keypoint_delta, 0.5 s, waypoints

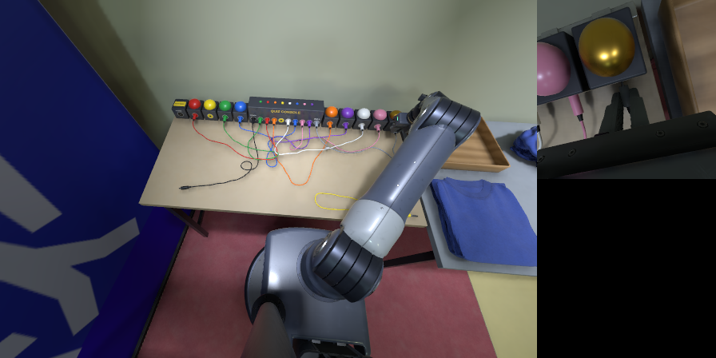R 575 691 618, 2 94 34, 100 0 -9, 12. Base. Head 5 62. Camera 729, 0 88 47, 100 0 0

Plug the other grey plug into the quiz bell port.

R501499513511498504487498506 B500500500
